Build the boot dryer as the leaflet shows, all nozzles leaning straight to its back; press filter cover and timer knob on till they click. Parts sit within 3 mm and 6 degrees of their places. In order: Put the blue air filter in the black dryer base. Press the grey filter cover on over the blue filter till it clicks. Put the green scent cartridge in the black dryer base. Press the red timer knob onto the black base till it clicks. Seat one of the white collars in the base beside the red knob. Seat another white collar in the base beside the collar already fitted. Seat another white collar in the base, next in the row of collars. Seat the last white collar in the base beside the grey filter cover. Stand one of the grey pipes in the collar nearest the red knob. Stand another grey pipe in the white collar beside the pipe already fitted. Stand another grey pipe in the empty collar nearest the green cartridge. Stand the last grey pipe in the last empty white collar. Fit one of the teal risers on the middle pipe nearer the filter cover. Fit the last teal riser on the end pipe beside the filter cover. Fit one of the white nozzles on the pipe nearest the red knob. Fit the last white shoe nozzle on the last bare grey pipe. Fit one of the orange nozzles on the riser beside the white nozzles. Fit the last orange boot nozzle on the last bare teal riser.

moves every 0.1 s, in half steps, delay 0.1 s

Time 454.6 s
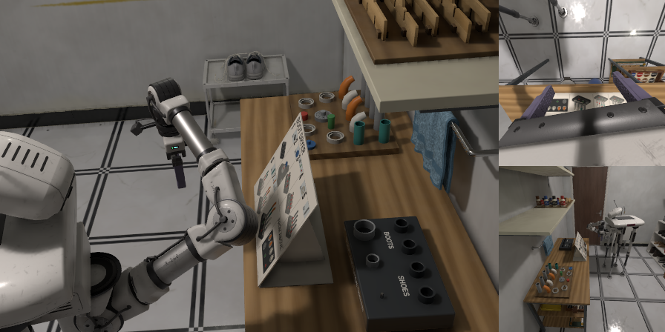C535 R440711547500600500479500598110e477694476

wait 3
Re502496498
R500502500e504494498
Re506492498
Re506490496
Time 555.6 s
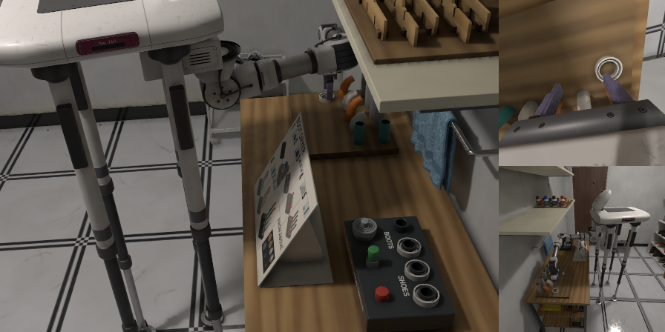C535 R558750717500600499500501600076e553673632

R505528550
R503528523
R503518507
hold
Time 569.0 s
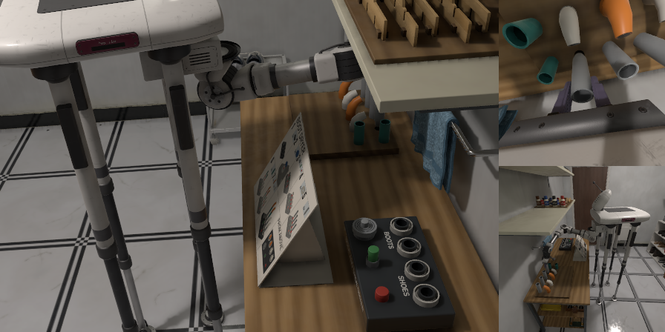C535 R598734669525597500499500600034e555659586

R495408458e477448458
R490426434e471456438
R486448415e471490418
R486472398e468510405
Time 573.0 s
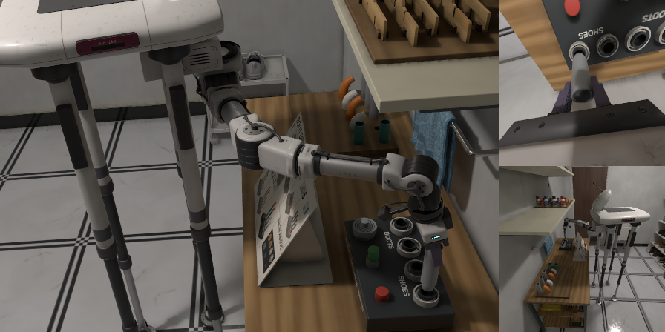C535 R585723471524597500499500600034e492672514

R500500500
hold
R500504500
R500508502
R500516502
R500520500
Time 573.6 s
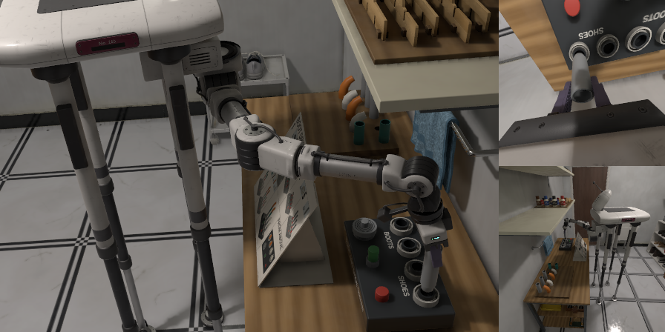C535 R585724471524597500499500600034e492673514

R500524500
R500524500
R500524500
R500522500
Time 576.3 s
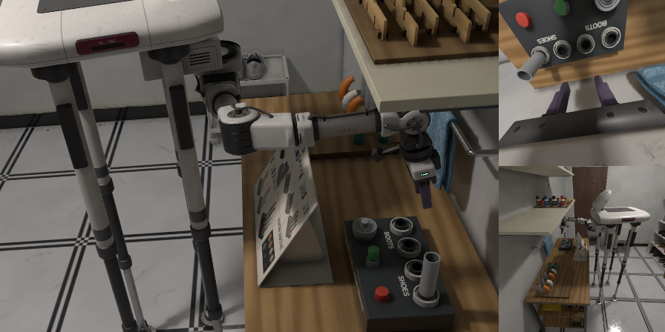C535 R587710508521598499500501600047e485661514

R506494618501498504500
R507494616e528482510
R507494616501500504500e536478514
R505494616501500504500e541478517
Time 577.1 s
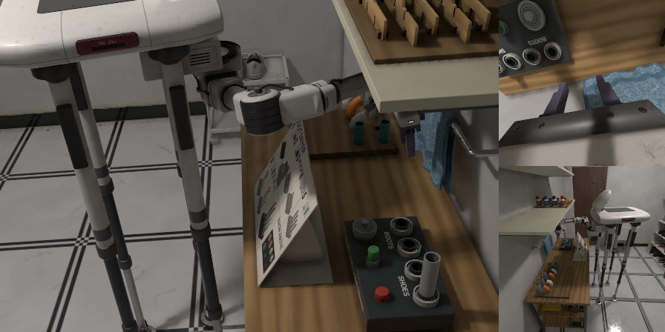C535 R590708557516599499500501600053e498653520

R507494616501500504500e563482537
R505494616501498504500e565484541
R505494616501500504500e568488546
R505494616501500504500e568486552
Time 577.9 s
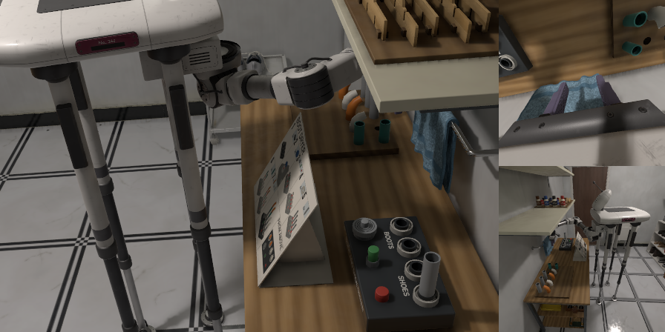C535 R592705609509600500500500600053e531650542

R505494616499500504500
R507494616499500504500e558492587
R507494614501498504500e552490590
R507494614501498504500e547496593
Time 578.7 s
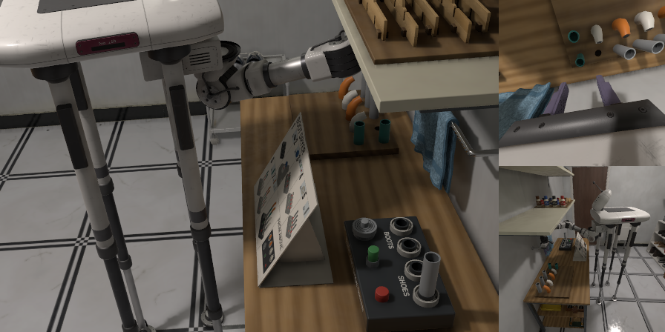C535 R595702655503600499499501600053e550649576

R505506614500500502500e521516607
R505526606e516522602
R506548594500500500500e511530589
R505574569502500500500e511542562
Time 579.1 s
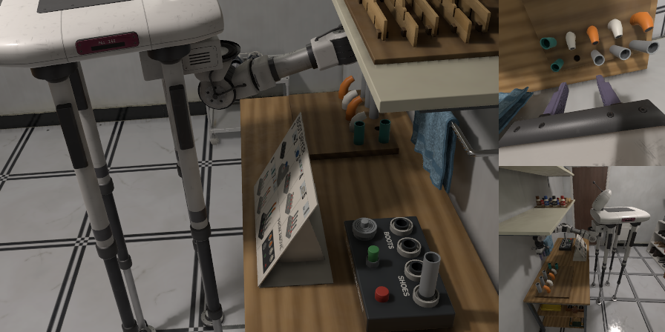C535 R596704678501600499499501600053e554651598

R502592546e512552540
R503600521e509550514
R502594509e507544504
R500572502
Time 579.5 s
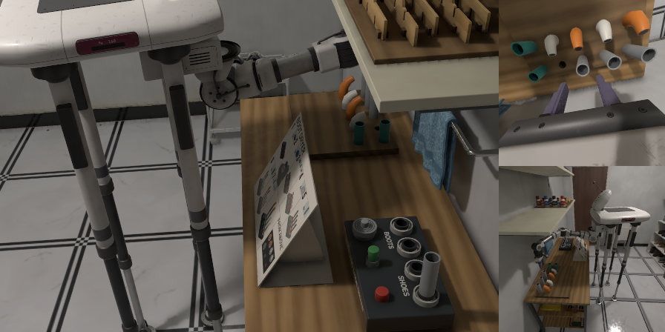C535 R597724689500600499499501600053e557663609

R498548500
R500522500
R500508498
hold
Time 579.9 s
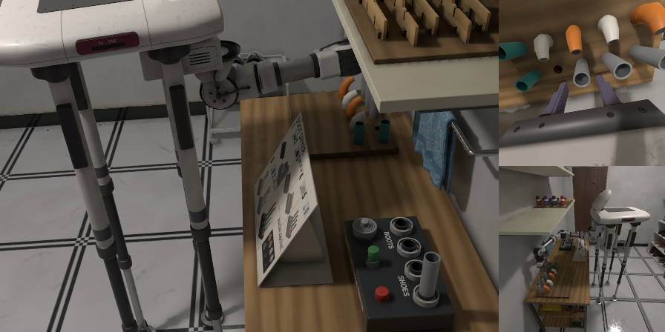C535 R597733689500600500499501600053e557667608

hold
R502514500
R502532500
R500548500
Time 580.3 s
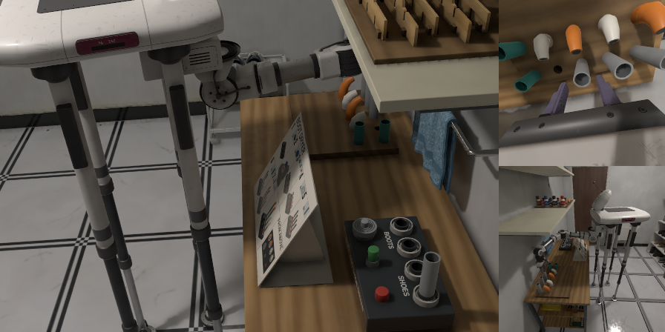C535 R597734689501600500499500600053e557667608

R500554500e502522502
R500544500
R500528500500500500471
R500514500
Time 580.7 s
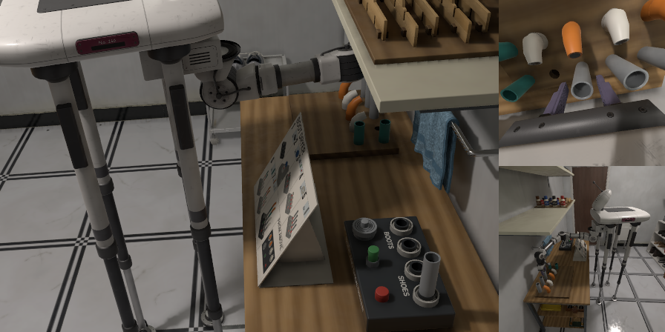C535 R597744689500600499499501600053e558672609

R500506500
hold
hold
hold
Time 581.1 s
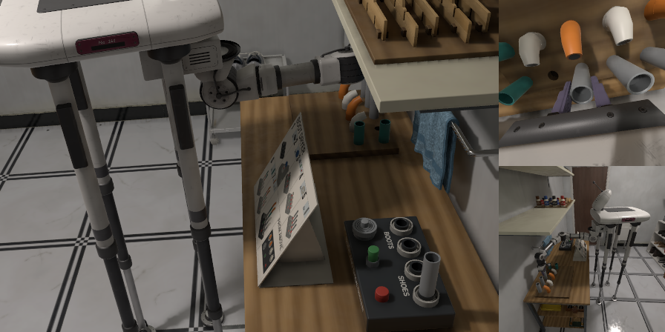C535 R597746689501600499499501600034e558673609

hold
R500484500500500500490
R500462500
R500432500
R500410500e495450497
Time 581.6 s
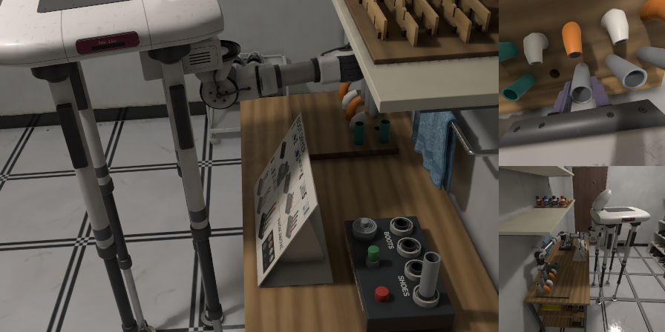C535 R597738689501600500499500600034e558670608

R500394500e493442503
R500388498e491444502
R501388488e490446492
R500394473e490448481
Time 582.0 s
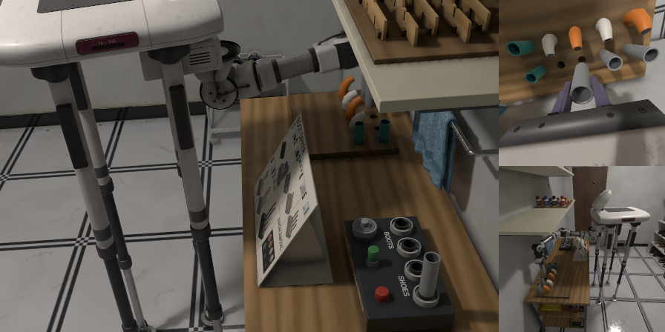C535 R597718689501600500499500600034e556661608

R497412450e491454459
R495434431e492466437
R494462408e491476414
R493484394e486482400
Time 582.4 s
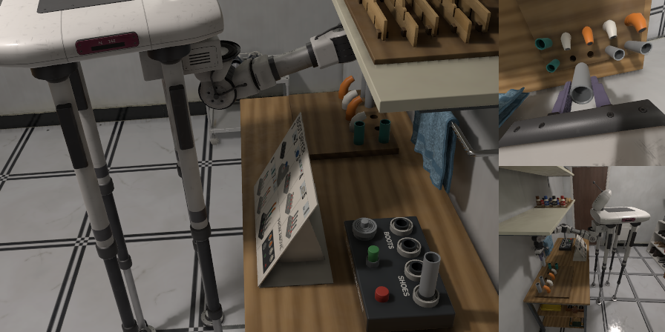C535 R596701677501600500499500600034e554651600

R493500386e481490395
R493508386e476498396
R492510388e471502399
R493512386e466502404
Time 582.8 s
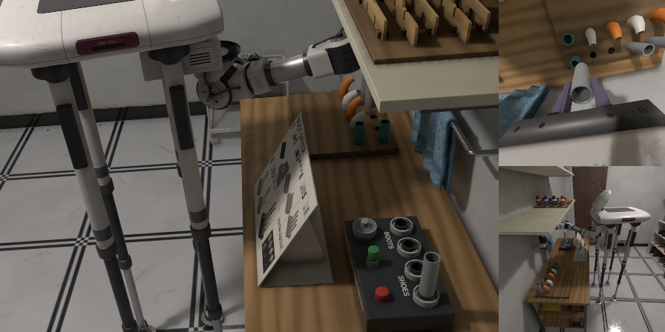C535 R594701654501600500499500600034e550649578

R493512386e461504407
R493512386e458506413
R493512386e453508416
R493512386e450508421
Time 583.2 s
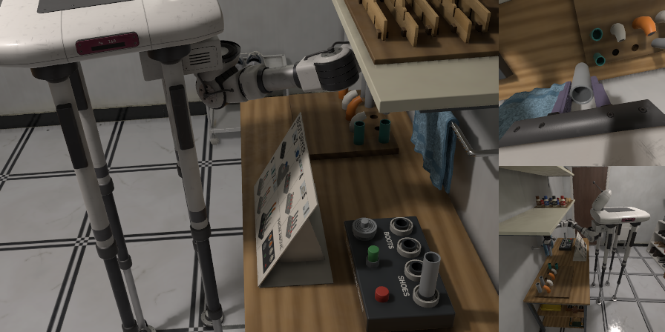C535 R593704627501600500499500600034e540650554

R495510386e447506427
R494510388
R492510388
R493510386e442512440
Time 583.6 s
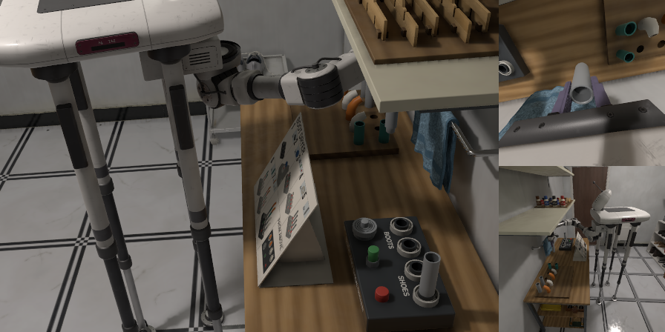C535 R592706606501600500499500600034e531651542

R493510386e440510446
R493512386e443510452
R493512386e444512457
R493510386e445512461
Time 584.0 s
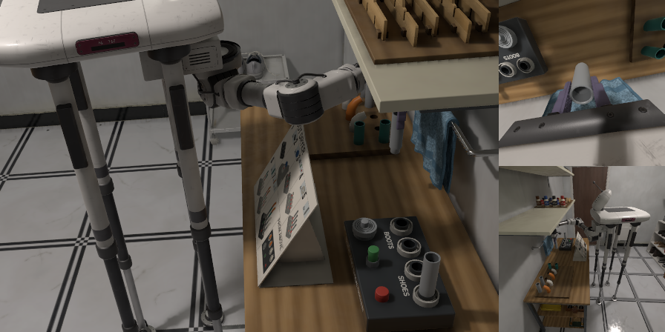C535 R590709582500600500499500600034e519654530

R493510386e448514466
R495510386e451512471
R494512388e453514473
R494512388e458510478
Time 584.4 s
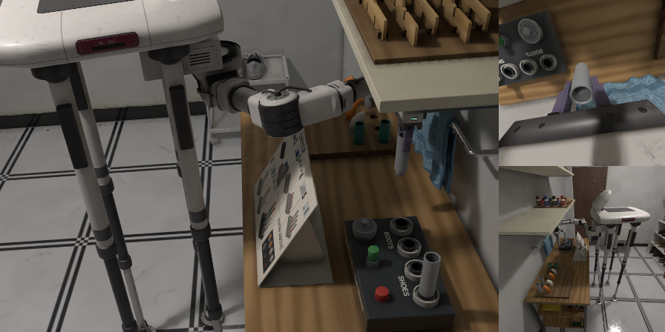C535 R589711558500600500499500600034e507657522

R493510386
R493510386
R493510386e472516486
R493512386e476508490
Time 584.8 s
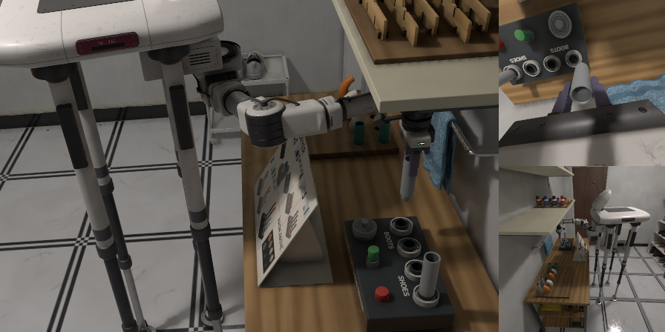C535 R587713534500600500499500600034e499660518

R495512386e483506494
R495512386e489510495
R494512388
R494518390
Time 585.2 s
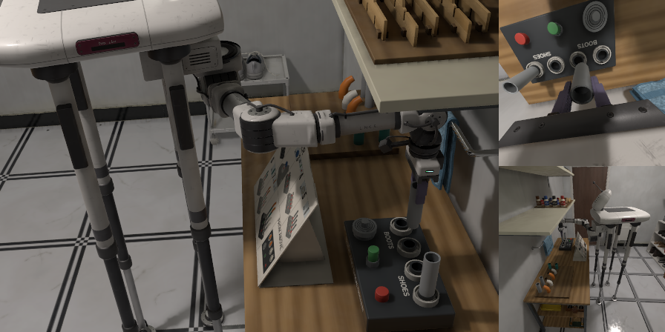C535 R585716507500600500499500600034e496663516

R495526405
R496532425
R498532456e504510501
R499530479
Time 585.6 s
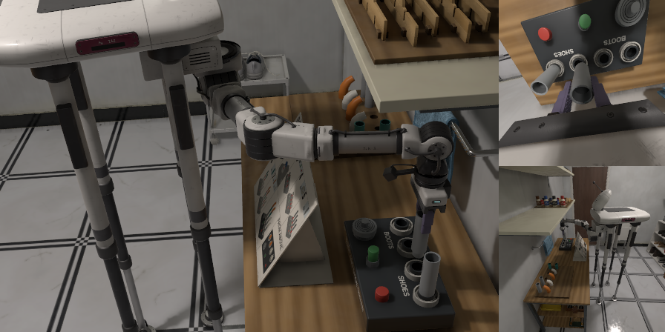C535 R584721492500600500499500600034e497667516

R501518494
hold
hold
hold
R500502500
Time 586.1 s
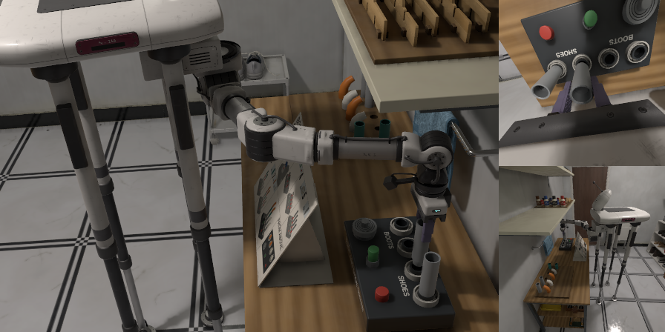C535 R584724491500600499499501600034e498668516

R500506500
R500514500
R500518500
R500522500
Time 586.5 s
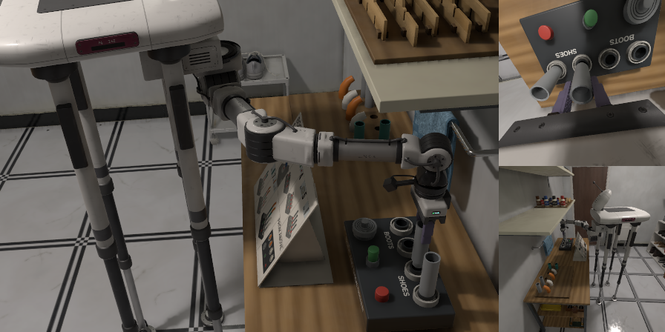C535 R584727491500600499499501600034e498670516

R500524502
R500526500
R500524500
R500514500
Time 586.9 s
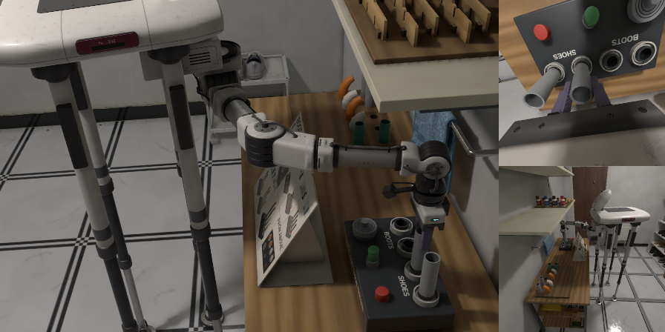C535 R584731491500600499499501600034e497672516

hold
R500502500
hold
R500502500500500500513
R500500500
R500498500
hold
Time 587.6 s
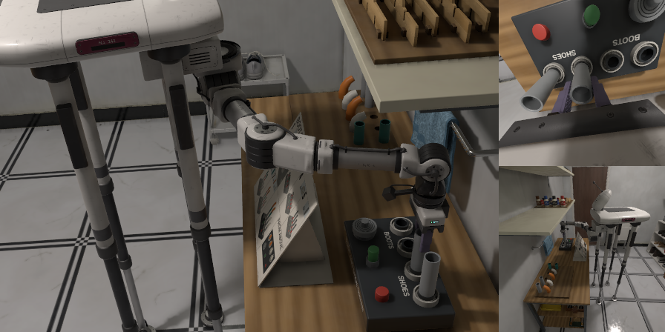C535 R584732491500600499499501600034e497673516

hold
hold
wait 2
R500478500
R500456500
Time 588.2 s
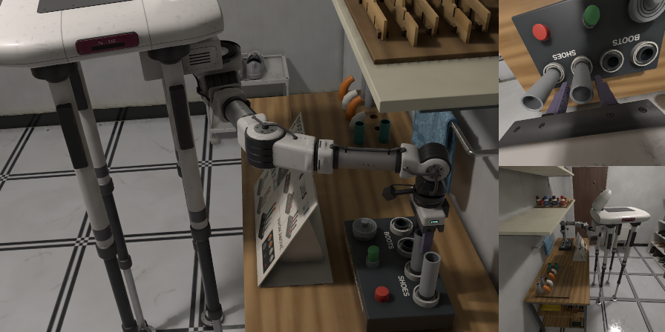C535 R584732491500600499499501600047e497673516

R500442502e503466503
R500442508
R499452531
R497468559
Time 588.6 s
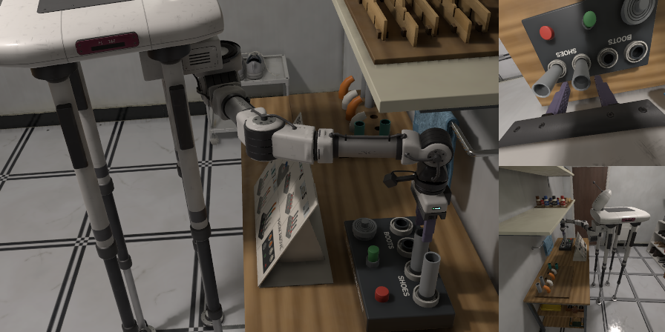C535 R584722491500600499499501600047e497667516

R497484585e482484496
R497492604e486486497
R497498614e492492498
R497502614e500496500
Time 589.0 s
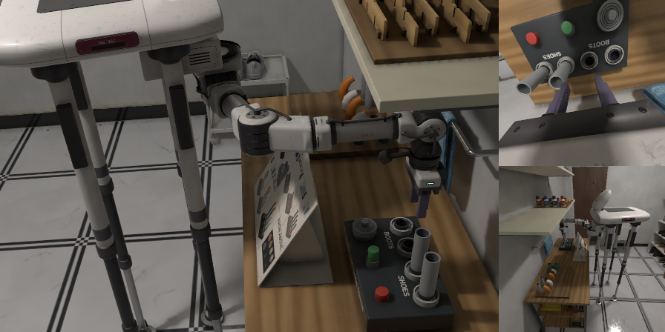C535 R584717508500600499499501600047e494664515

R499506615e505492503
R499506615502500500506
R499506615
R499506615e528494510
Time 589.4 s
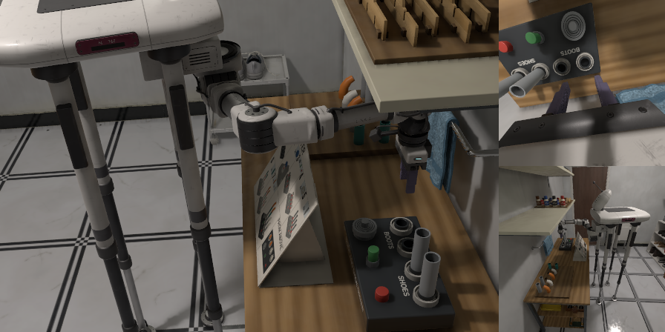C535 R584718531500600499499501600047e495662516

R501506615
R501504615
R503504613e549496521
R503506613e550494524
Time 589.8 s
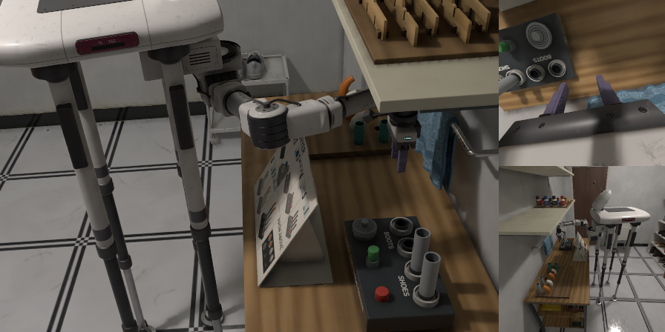C535 R584719555500600499499501600053e501662518

R501506613e555494529
R501506613e560496534
R503504613e563496539
R505506614e564496543
